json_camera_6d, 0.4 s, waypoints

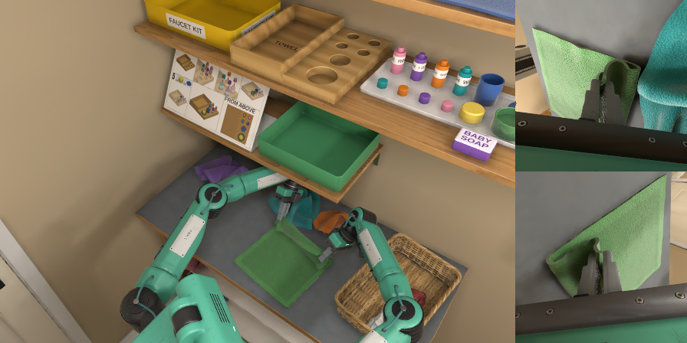R 232 305 1516, -55 70 46, -67 -4 -74, 6. L 90 174 1649, -29 93 21, 67 4 74, 5. Base. Camera 1362, -4 -70 -71
{"right": {"position": [0.232, 0.305, 1.516], "rotation": [0.503, 0.711, -0.491, -0.669, -0.039, -0.742], "gripper": 0.006}, "left": {"position": [0.090, 0.174, 1.649], "rotation": [-0.688, -0.354, 0.633, 0.666, 0.038, 0.745], "gripper": 0.005}, "base": [0.000, 0.000, 0.000]}

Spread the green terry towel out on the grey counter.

{"right": {"position": [0.232, 0.324, 1.533], "rotation": [0.504, 0.713, -0.488, -0.669, -0.035, -0.743], "gripper": 0.004}, "left": {"position": [0.091, 0.191, 1.665], "rotation": [-0.685, -0.357, 0.635, 0.672, 0.027, 0.740], "gripper": 0.005}, "base": [0.000, 0.000, 0.000]}
